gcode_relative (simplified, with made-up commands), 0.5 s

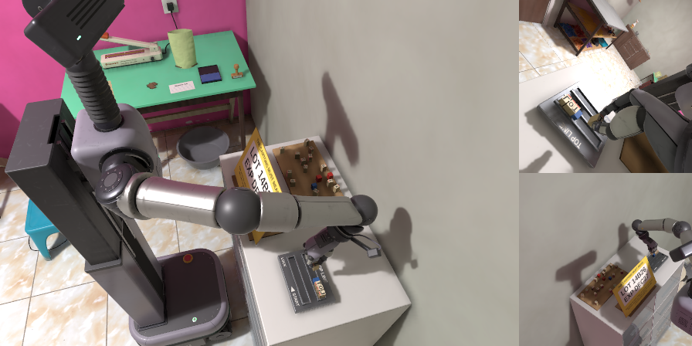R 478 -330 85, 0 0 -100, -100 -10 0, 4, tips 13 28 105, 13 52 106, 5 38 53, -8 36 47. Base. Camera 264 -672 899, 14 63 -76, 97 -23 -2

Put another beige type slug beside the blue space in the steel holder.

G91 G1 X-1.6 Y-5.6 Z-5.9 A0.1 B0.0 C-2.3 S0.0
M100 (thumb) 1.1 -1.0 -0.8
